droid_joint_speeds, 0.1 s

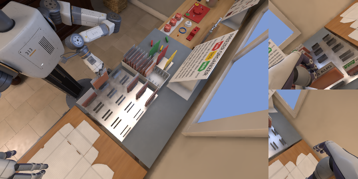R joints 109 78 -63 108 -91 100 -151, 450 -401 465, 0 0 -100, 100 0 0, 96, tips 15 -12 123, 21 106 124, 4 106 125, -13 107 122, -28 104 102. L joints 67 31 -69 141 43 -103 74, 395 39 218, 4 -2 -100, -95 31 -5, 0, tips 15 -41 123, 24 -51 125, 7 -51 125, -10 -42 56, -22 -42 51. Torso joints 709. Base. Camera 730 -209 906, -12 33 -94, 93 37 1

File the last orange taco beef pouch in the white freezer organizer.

[0.01, -0.02, 0.00, -0.02, 0.00, 0.02, 0.00, 0.00, 0.000, 0.000, 0.000, 0.000, 0.000, 0.000, 0.000, 0.000, 0.000, 0.000, 0.000, 0.000, 0.000, 0.000, 0.000, 0.20, 0.38, 0.50, -0.28, 0.48, 0.29, -0.47, 1.00, 0.000, 0.000, 0.000, 0.000, 0.000, 0.000, 0.000, 0.000, 0.000, 0.000, 0.000, 0.000, 0.000, 0.000, 0.000, -0.008, 0.000, 0.000, 0.00]
